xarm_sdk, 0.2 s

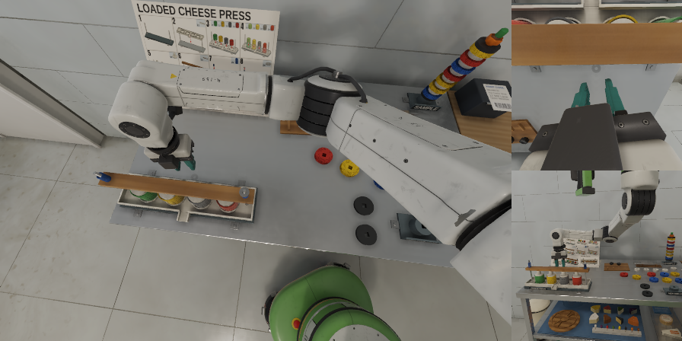R 766 271 93, 0 1 -100, 36 93 0, 32. Base. Head -24 69. Camera 493 172 584, 33 -15 -93, -41 -91 0
arm.set_servo_cartesian([766.3, 271.1, 92.5, 179.8, -0.3, 159.1])
arm.set_gripper_position(287)
base.move(0.0, 0.0, 0.0)
head.move(-24.0, 68.7)

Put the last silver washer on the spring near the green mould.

arm.set_servo_cartesian([765.3, 270.8, 77.1, 180.3, -0.2, 150.1])
base.move(0.0, -0.1, 0.0)
